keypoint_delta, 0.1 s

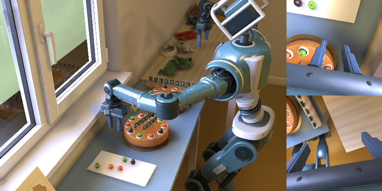R 339 766 1898, 0 100 0, 50 0 87, 110. L -137 932 1284, 0 100 1, -90 -1 44, 34. Base. Camera 1070, -1 51 86, 100 1 0

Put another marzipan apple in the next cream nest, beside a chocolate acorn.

R500500500 L470501453499500497500500499
